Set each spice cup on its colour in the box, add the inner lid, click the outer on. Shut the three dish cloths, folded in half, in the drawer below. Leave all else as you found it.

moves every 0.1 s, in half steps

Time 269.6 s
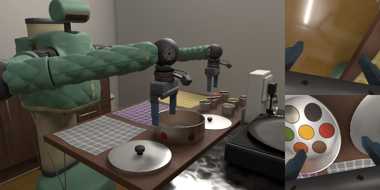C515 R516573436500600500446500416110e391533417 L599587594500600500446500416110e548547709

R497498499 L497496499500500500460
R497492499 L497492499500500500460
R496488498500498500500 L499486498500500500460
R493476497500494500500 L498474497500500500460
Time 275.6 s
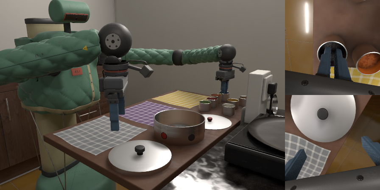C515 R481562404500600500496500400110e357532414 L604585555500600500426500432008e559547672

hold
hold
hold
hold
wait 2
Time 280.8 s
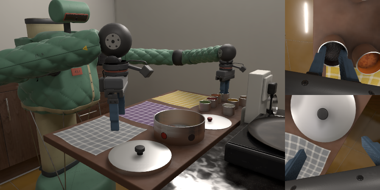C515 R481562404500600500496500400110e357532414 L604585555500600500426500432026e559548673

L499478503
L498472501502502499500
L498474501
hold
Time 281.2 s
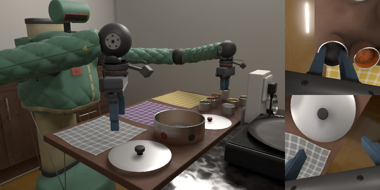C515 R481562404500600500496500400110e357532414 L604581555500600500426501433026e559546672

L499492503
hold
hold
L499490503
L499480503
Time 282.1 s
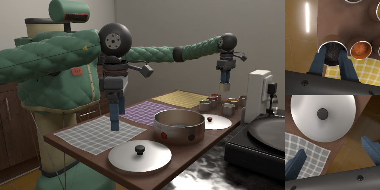C515 R482562404500600500496500400110e357532414 L604572555500600500426500433026e560540670

L470444453500502500500e506484442
L459468433500504500500e505488433
L452490424500506500500
L450492420500506500500
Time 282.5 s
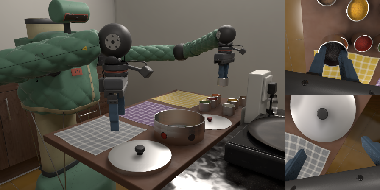C515 R481562404500600500496500400110e357532414 L596562541500600500424500435026e561537659

L450496420500506500500
L452498424498504501500
L451496422498504501500e497500422
L451496422499506498500
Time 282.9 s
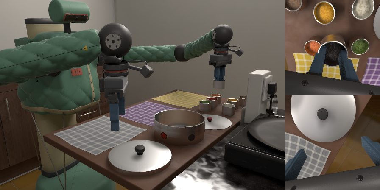C515 R482562404500600500496500400110e357532414 L586562524499600500422500437026e561537645

L451496422499506498500
L450500423500506500500
L451494422498506501500
L450494420498506501500e483496412
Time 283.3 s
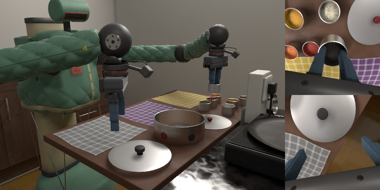C515 R481562404500600500496500400110e357531414 L576562507499600500419500441026e559536629

L451496422500506500500e481494416
L452496424499506498500e479498410
L452492424499506498500e476500412
L450498423e473502407
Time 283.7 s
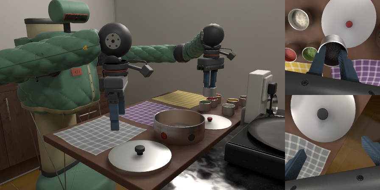C515 R481562404500600500496500400110e357532414 L566562490500600500417500445026e556534614

L450496420500504500500e468498408
L451496422498506501500e467494409
L451498422498508501500
L451494422499506498500
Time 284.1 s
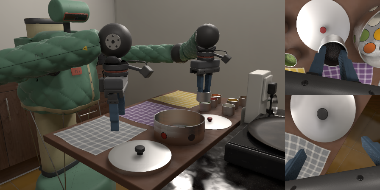C515 R481562404500600500496500400110e357531414 L556562473499600500415499448026e550532597

L451496422499506498500
L450496420
L450498420498506501500
L452498424e442494409
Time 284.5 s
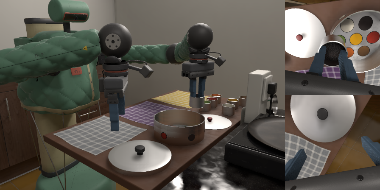C515 R481562404500600500496500400110e357531414 L547562458500600500413500451026e541532580

L453502421499504498500e434494404
L457506420499504498500e429494403
L466510433
L478508450
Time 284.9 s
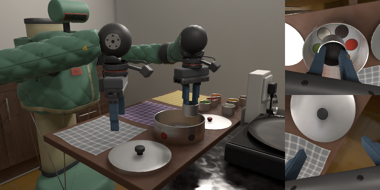C515 R481562404500600500496500400110e358531414 L537564439499600500411500454026e529529565

L486508469
L492504481
L495500493
L497496499
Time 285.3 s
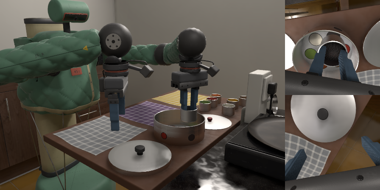C515 R482562404500600500496500400110e358531414 L535566434500600500411500454026e525530560

hold
hold
hold
L498500504
L496504505
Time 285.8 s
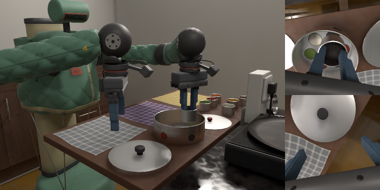C515 R481562404500600500496500400110e358531414 L535566434500600500411500454026e525530559

L496512508
L496520508
L495530506
L495536503
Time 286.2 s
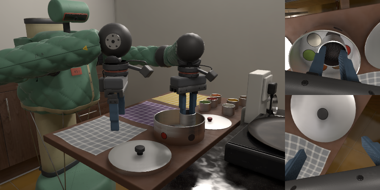C515 R481562404500600500496500400110e358531414 L534569434500600500411500454026e526533561

L498540504
L498540504
L498534504
L498526504
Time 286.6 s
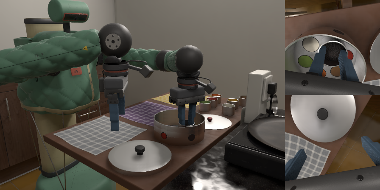C515 R481562404500600500496500400110e358531414 L534580435500600500411500453026e527539561

L499514503e486506483
L499508503e485504481
L498500501
hold
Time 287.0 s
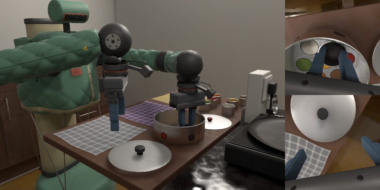C515 R481562404500600500496500400110e358532414 L534582434500600500411500454026e527539561

hold
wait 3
L499498503
L498500504
L498502504
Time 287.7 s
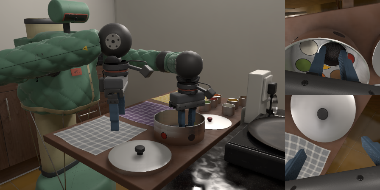C515 R481562404500600500496500400110e358532414 L534583434500600500411500454026e527539561

L501504504
L501506504502502499500
L499506503
L497504502
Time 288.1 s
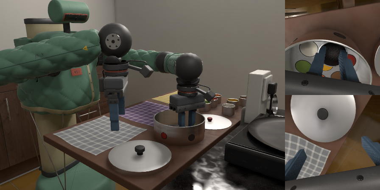C515 R481562404500600500496500400110e358532414 L534584434500600501411500454026e527540561

L498496504
hold
hold
L499496503
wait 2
L499496503500500500490
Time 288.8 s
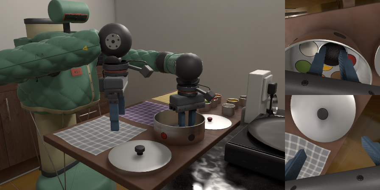C515 R481562404500600500496500400110e358532414 L534584435500600501411500454026e527540561

L499496503500500500490
L498496504500500500490
L498496504499500498493
hold
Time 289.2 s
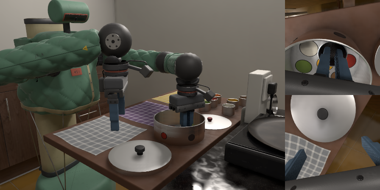C515 R481562404500600500496500400110e358532414 L534584435501600500411501454008e527540561

hold
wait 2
L499490503
L499480503
L499464503
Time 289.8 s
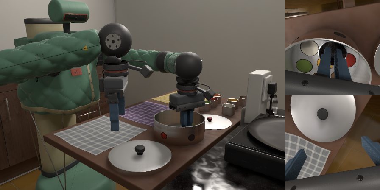C515 R481562404500600500496500400110e358532414 L534583435501600500411501454008e527539561

L501450504498498501500
L509434513498496501500
L518430526500494500500
L536452546500492500500e516480520
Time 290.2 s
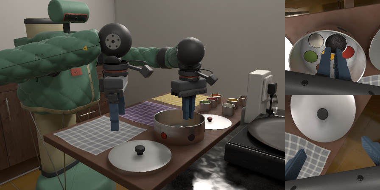C515 R481562404500600500496500400110e358532414 L536571437500600500412500452008e528534563

L551476560500488500500
L560492570501484502500
L556498568501484502500
L558498570500484500500
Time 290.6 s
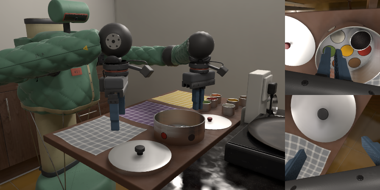C515 R482562404500600500496500400110e358532414 L547569450500600500417500444008e537534575

L555496569500484500500e530512547
L555496569500484500500e528510544
L556496568500484500500e526508541
L559496569500484500500e524506546
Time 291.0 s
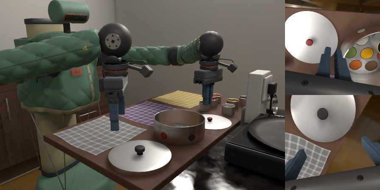C515 R481562404500600500496500400110e358532414 L559568463500600500424500435008e545535588

L558500570498486501500
L556500568498486501500
L556496568501484502500
L556496568501484502500
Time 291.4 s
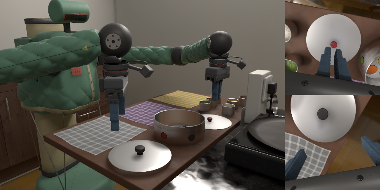C515 R482562404500600500496500400110e357532414 L571569477500600500432500427008e551536601

L556498568500484500500e516508540
L556498568500486500500e514504539
L556498568500484500500e513504540
L554504568500484500500
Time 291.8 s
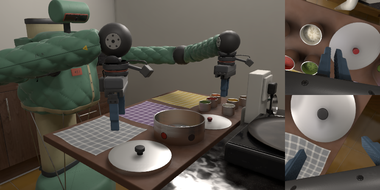C515 R481562404500600500496500400110e357532414 L582569489499600500439499420008e556536613

L550516563500486500500
L535530544
L514540520500496500500
L502534506
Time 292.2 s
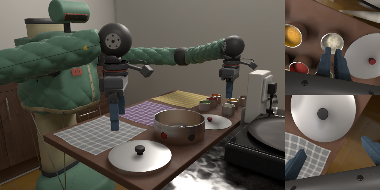C515 R481562404500600500496500400110e357532414 L591574500499600500446499416008e558541621

L498520501
L498506501
hold
hold
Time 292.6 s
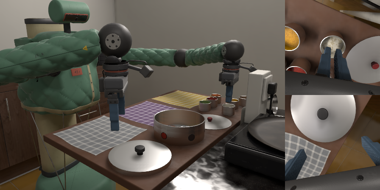C515 R481562404500600500496500400110e357532414 L591578500499600500447499415008e558542621

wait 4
L498498501
hold
hold
L499496503
hold
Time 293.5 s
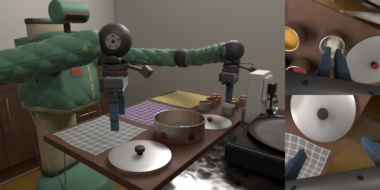C515 R481562404500600500496500400110e357532414 L591578500499600500447499415008e558542621

L499504503
L499518503502502499500
L498528504
L499532503e495518486
